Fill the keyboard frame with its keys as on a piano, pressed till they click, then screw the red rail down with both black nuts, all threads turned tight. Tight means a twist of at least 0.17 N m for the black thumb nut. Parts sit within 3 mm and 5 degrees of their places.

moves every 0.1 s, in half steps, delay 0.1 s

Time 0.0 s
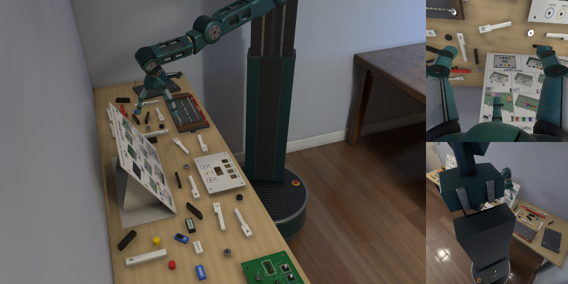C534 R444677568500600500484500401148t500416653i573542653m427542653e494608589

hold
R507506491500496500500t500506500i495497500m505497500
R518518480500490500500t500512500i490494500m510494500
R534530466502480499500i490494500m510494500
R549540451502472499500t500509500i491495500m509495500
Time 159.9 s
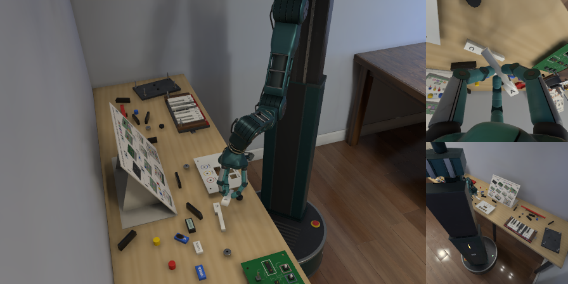C534 R508708477481587455524460412013t500486650i516509652m489506650e552666544

R475494522462570479500
R477494523465570476500
R478496521468568473500
R476498520472570467500
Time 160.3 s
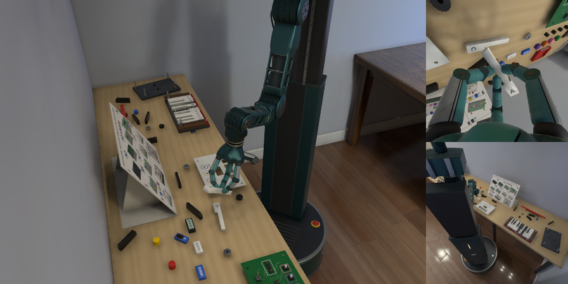C534 R502706481466576445474436427013t500486650i516509652m489506650e552669553

R476498520477570463500
R476498518481568462500
R474498518488568459500
R474498520491568456500
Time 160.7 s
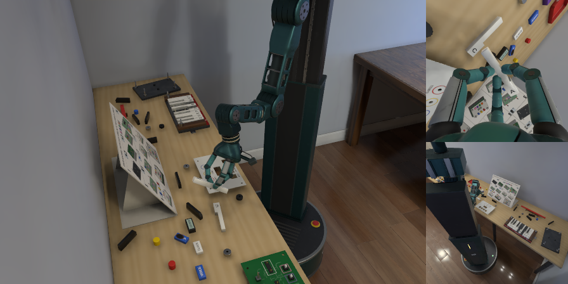C534 R497706485459577451429439465013t500486650i516509652m489506650e550669555

R471498523496568453500
R468500524501566452500
R464500525507566452500
R462502527513564452500
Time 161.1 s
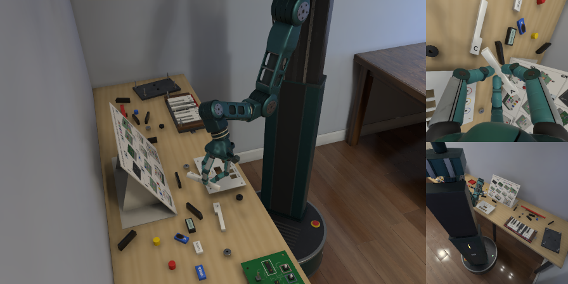C534 R491706490466588468406467509013t500486650i516509652m489506650e542667553

R459504528521562454500
R457504530529560456500
R459506530521566468500
R465508530508572488500
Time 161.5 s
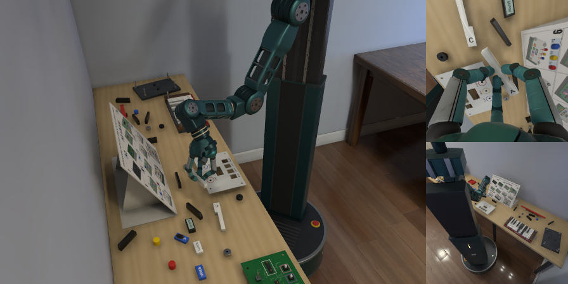C534 R483707497490599493413495550013t500486650i516509652m489506650e528659547

R474510526501566498500
R480510519499554502500
R486514513499538502500
R489516509499526502500
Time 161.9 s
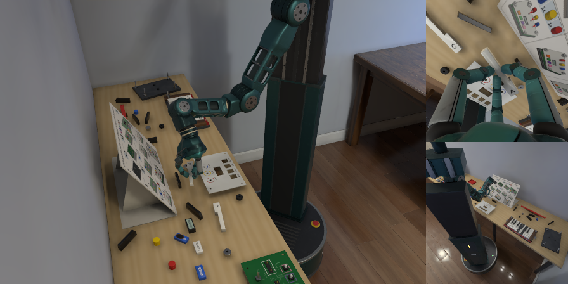C534 R477709503495600500446497584013t500486650i516509652m489506650e527660551

R492512506499516502500
hold
hold
hold
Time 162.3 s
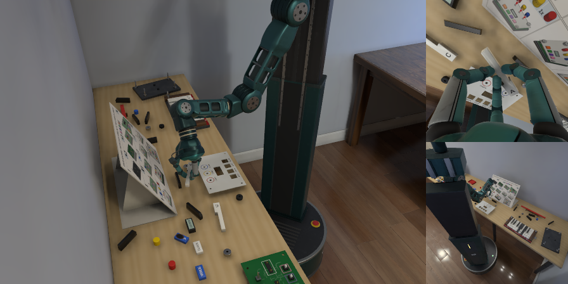C534 R475711504494600500457497590013t500486650i516509652m489506650e528661552

hold
hold
B500500496
B500500489
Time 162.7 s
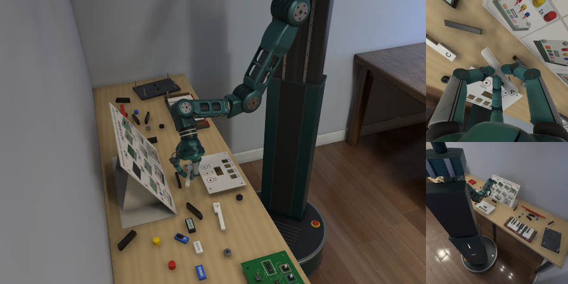C534 R475711504494600500457497590013t500486650i516509652m489506650e529661552

B500500480
B500500471
B500500462
R499500502 B500500454
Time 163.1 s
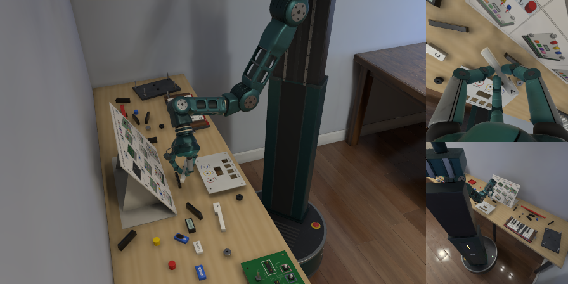C534 R470711511494600501463497593013t500486650i516509652m489506650e527661555

B500500447
R499500502 B500500441
B500500435
B500500430
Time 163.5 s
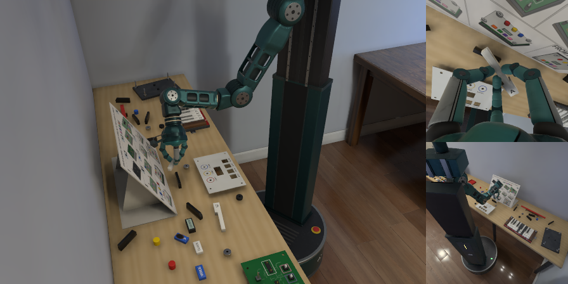C534 R458711529494600502478497598013t500486650i516509652m489506650e522661563

B500500425
R499498502 B500500422
B500500418
B500500416
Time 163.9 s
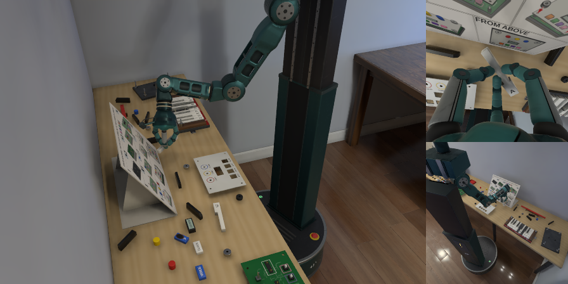C534 R447711557494600503501497600013t500486650i516509652m489506650e517661575

R500500500 B500500415
B500500416
B500500417
B500500419
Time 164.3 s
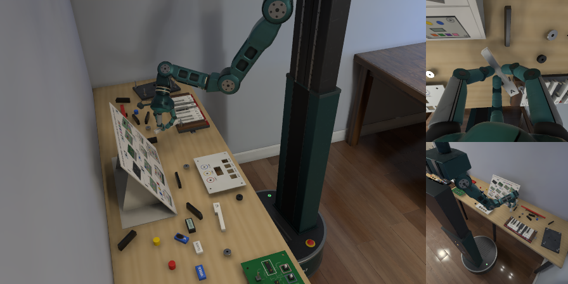C534 R443711589495600504525497597013t500486650i516509652m489506650e514661590

B500500421
B500500425
B500500430
B500500435
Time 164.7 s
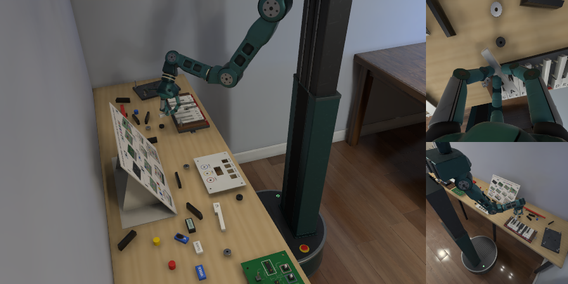C534 R446711620496600505547497588013t500486650i516509652m489506650e515661604

B500500442
R499500498 B500500448
B500500455
B500500463
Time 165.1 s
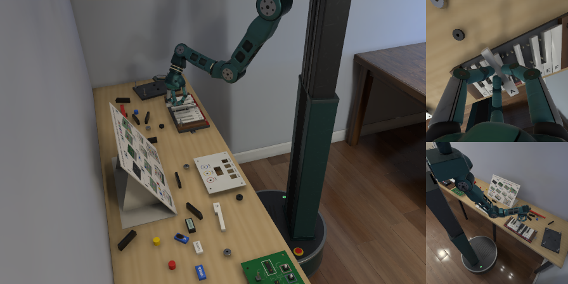C534 R452711641497600506561497579013t500486650i516509652m489506650e519661614

B500500472
R501498498 B500500480
B500500489
R499500498
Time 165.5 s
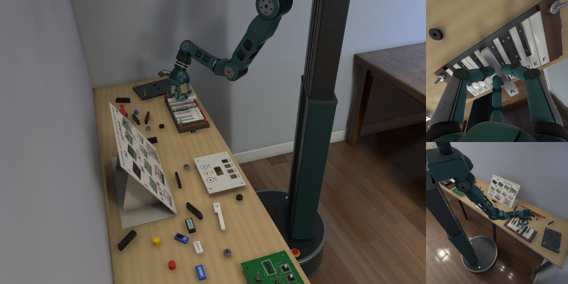C534 R456711650498600506567497574013t500486650i516509652m489506650e521661619

hold
hold
hold
hold
R502512494
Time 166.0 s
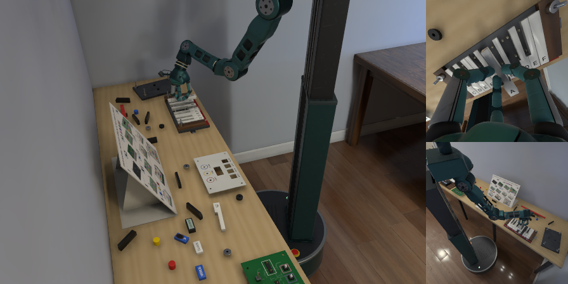C534 R456711650498600506567497574013t500486650i516509652m489506650e521661619

R503524488
R504532487
R503532490
R502528494
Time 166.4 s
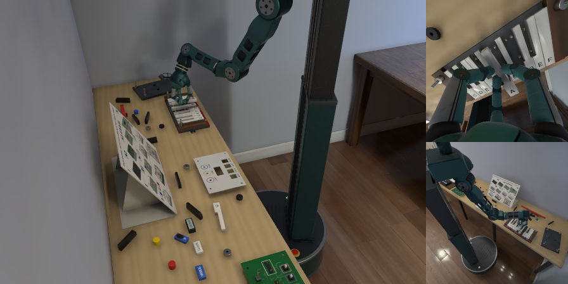C534 R457715648498600506567497574013t500486650i516509652m489506650e522662618

R501522498
R500512500
R500504500
hold
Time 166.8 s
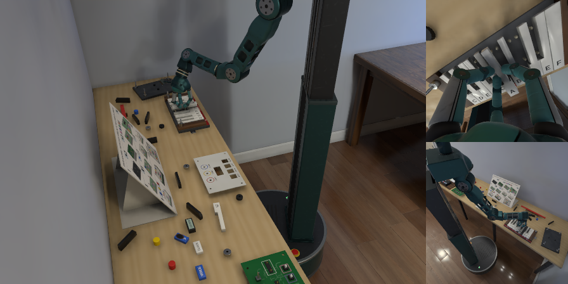C534 R457720648498600506567497574013t500486650i516509652m489506650e523663617

R500500500
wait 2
R499502502502502499500
R499504502505504497500
R500506500505504497500
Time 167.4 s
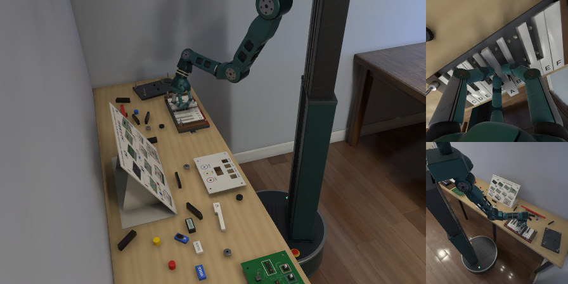C534 R457720648498600507568496573013t500486650i516509652m489506650e522663617

R500510500
R500512500
R500512500
R500512500
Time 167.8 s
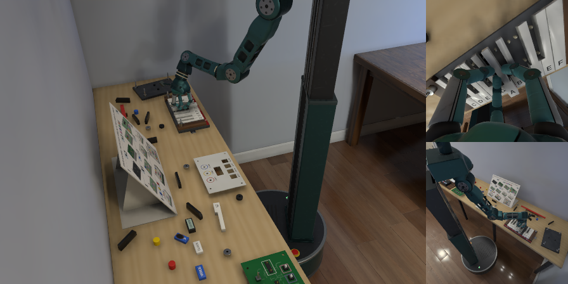C534 R457723648499600509569494572013t500486650i516509652m489506650e522663617

R500512500
R502514501t500505498
R502514501
R500506500
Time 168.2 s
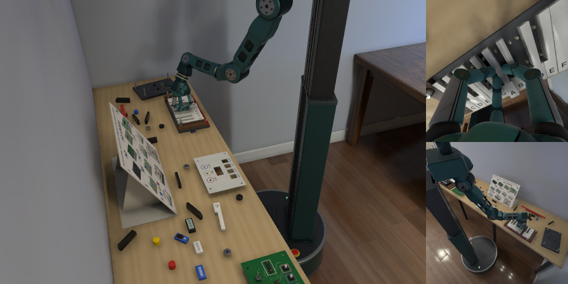C534 R457725648499600509569494572011t500488649i516509652m490506649e522663617

R500500500m508495496
R500498500
hold
hold
